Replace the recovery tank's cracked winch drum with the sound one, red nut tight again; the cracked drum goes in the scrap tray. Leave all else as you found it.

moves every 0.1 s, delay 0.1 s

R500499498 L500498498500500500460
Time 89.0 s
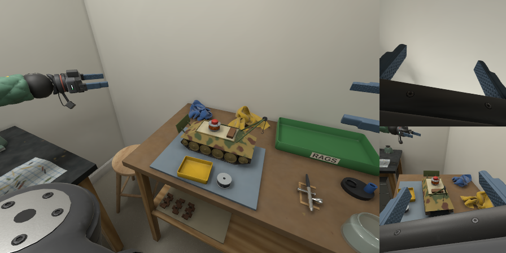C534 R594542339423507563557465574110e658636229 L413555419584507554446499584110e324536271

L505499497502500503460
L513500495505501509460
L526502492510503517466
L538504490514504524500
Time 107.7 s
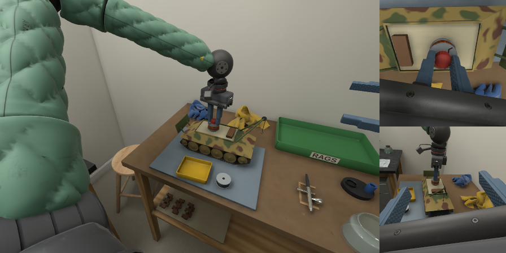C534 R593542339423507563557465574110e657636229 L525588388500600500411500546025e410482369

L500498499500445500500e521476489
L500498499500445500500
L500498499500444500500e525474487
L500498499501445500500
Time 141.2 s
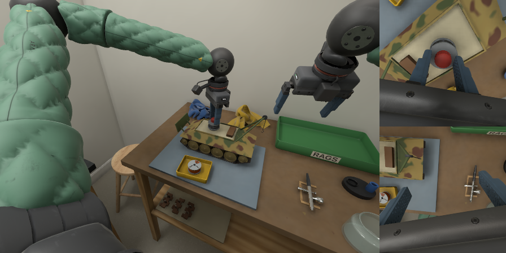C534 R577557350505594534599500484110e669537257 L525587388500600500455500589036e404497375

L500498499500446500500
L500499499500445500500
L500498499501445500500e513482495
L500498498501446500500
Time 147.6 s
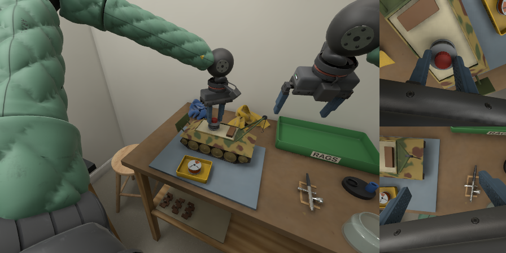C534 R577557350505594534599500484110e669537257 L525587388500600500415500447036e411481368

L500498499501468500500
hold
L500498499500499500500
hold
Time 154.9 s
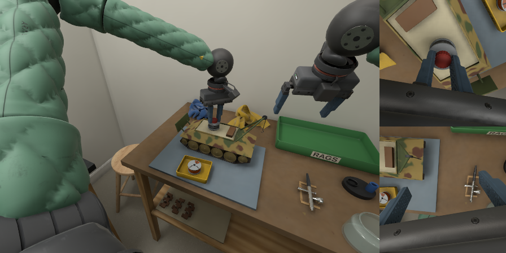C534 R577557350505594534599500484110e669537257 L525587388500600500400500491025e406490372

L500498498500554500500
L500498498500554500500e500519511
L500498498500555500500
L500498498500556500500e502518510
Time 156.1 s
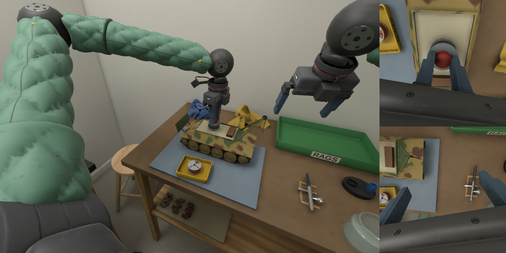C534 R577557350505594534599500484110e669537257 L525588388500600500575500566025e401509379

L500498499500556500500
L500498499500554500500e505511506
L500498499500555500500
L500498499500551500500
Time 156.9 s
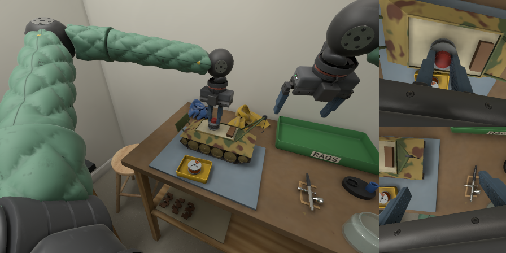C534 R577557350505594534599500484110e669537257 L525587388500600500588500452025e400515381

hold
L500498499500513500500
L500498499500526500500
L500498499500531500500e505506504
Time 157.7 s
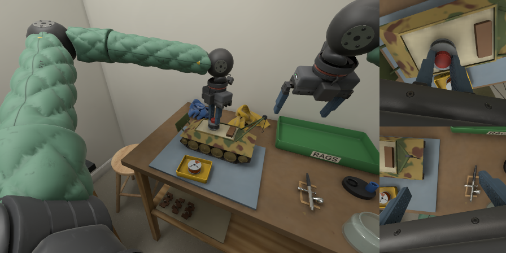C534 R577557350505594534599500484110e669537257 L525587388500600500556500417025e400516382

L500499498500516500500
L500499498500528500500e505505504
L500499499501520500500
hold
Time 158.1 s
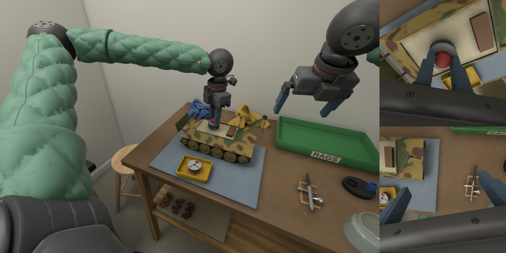C534 R577557350505594534599500484110e669537257 L525587388500600500534500406025e400517382

hold
L500499499500511500500
L500498499500520500500
L500498499500515501500
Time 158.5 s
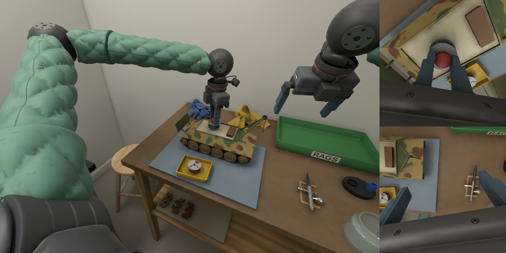C534 R577557350505594534599500484110e669537257 L525587388500600500522500402025e399518382

hold
hold
L500498499500501500521
hold
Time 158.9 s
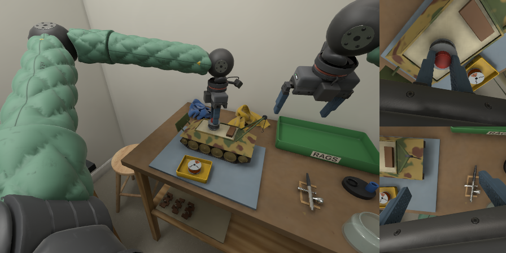C534 R577557350505594534599500484110e669537257 L525587388500600500514500401024e400517382

hold
hold
L500497498501501500500
L500491498
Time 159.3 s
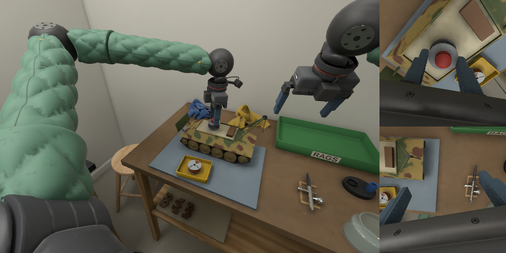C534 R577557350505594534599500484110e669537257 L525587388500600500513500401045e400517382

L500483498501499499540e501498500
L498470497504496498540e495497497
L493460494507494496540e488494492
L485456488509492495525e480495488
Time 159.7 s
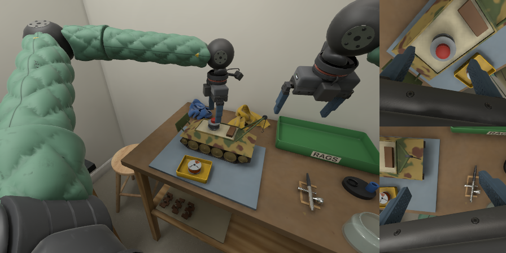C534 R577557350505594534599500484110e669537257 L523576387503600506518505402085e396515379

L478458483509491495500e474500486
L473463480509491495500e471506485
L472469479508492495500
L475474481507493495500
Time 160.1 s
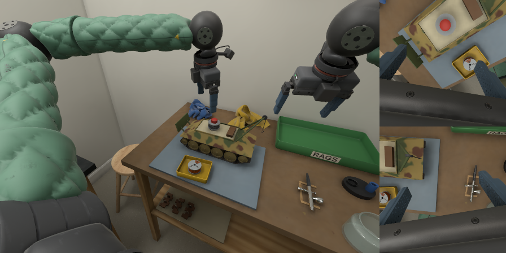C534 R577557350505594534599500485110e670537257 L513560379509597520531516407110e382518372

L480480484505495496500
L487486489503496498500
L493491493502498499500
L497494496
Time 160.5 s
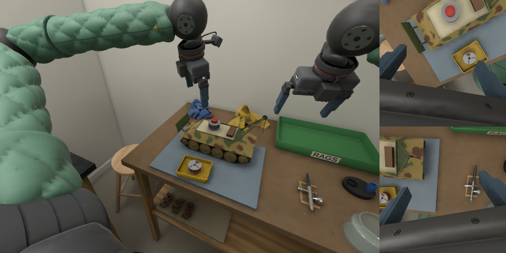C534 R577557351505594534599500484110e670537257 L506554375512596527538520410110e376520368

hold
hold
L500499498
hold
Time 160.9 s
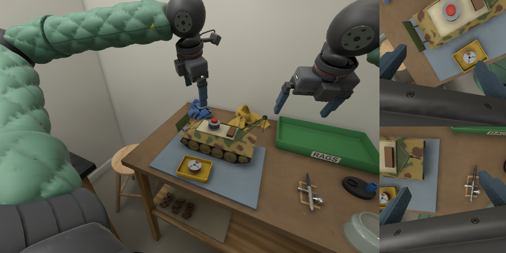C534 R577557351505594534599500484110e670537257 L506553374512596527538520410110e375520368

hold
hold
hold
hold
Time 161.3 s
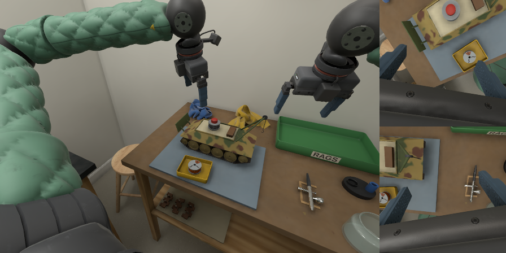C534 R577557351505594534599500484110e670537257 L506553374512596527538520410110e375520368

hold
hold
hold
hold
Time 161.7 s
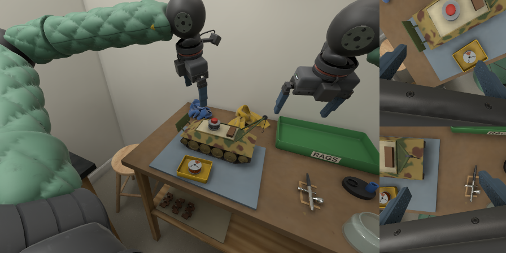C534 R577557351505594534599500484110e670537257 L506554374512596527538520410110e375520368

done
